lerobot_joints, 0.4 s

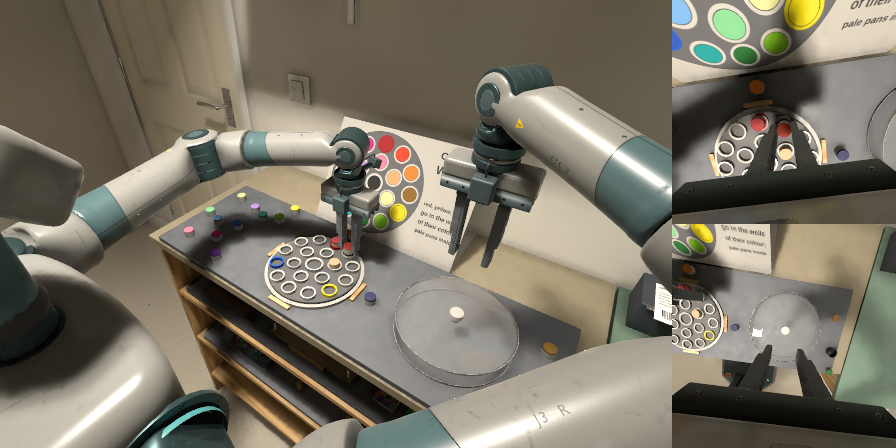R joints 121 46 -98 102 -67 99 -124, 560 -270 247, 0 0 -100, 0 -100 0, 44. L joints 89 16 -82 87 89 -98 71, 636 23 66, 0 0 -100, 0 -100 0, 25. Torso joints 618. Base. Camera 54 -364 664, 64 47 -61, 58 -81 -1
{"right_j1.pos": 120.6, "right_j2.pos": 46.3, "right_j3.pos": -98.1, "right_j4.pos": 102.4, "right_j5.pos": -66.7, "right_j6.pos": 99.5, "right_j7.pos": -123.5, "right_grip.pos": 34, "left_j1.pos": 89.5, "left_j2.pos": 16.3, "left_j3.pos": -82.1, "left_j4.pos": 87.2, "left_j5.pos": 89.0, "left_j6.pos": -97.6, "left_j7.pos": 70.8, "left_grip.pos": 19, "t1.pos": 617.6, "forward.pos": 0.0, "left.pos": 0.0, "turn_left.pos": 0.0}

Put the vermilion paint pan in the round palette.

{"right_j1.pos": 120.6, "right_j2.pos": 46.3, "right_j3.pos": -98.1, "right_j4.pos": 102.4, "right_j5.pos": -66.7, "right_j6.pos": 99.5, "right_j7.pos": -123.5, "right_grip.pos": 34, "left_j1.pos": 88.3, "left_j2.pos": 16.5, "left_j3.pos": -82.6, "left_j4.pos": 87.3, "left_j5.pos": 88.0, "left_j6.pos": -96.8, "left_j7.pos": 70.6, "left_grip.pos": 0, "t1.pos": 617.6, "forward.pos": -0.1, "left.pos": 0.1, "turn_left.pos": 0.0}
